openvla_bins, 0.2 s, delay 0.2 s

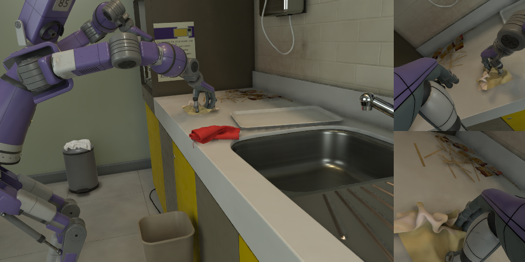R 24 -98 1445, -2 92 39, 72 -26 64, 44, tips 15 17 124, 21 76 125, 4 76 125, -12 70 122. L -211 -296 1394, 6 96 27, -89 17 -42, 96, tips 15 12 123, 21 -106 124, 4 -106 125, -13 -107 122. Camera 1192, -6 -96 -27

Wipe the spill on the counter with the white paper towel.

133 133 108 128 128 128 117 128 128 128 128 128 128 128 128 128 128 128 128 128 128 128 128 128 128 255 128 128 128 128 128 128 128 128 128 128 128 128
